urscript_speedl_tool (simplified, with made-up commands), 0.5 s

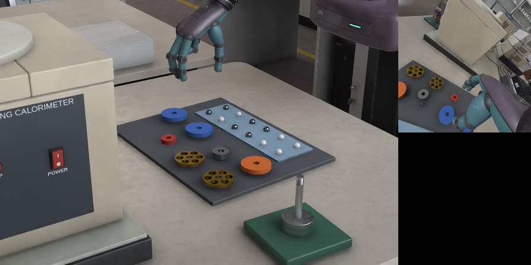R -3 461 1275, 0 100 0, -87 0 -49, 71, tips 15 3 124, 24 88 126, 6 91 125, -10 40 66, -21 39 60. Base. Camera 631, 0 43 90, 100 1 0

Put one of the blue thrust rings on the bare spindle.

speedl(in_tool([-0.032, -0.014, 0.159, 0.00, 0.00, -0.06]), a=5)
rq_move(81)
set_thumb([0.000, 0.007, 0.000])
set_index([0.000, -0.001, 0.000])
set_middle([0.000, -0.006, 0.000])
set_ring([0.001, 0.000, 0.001])
set_little([0.000, 0.000, -0.002])
set_base([0.000, 0.000, 0.000])
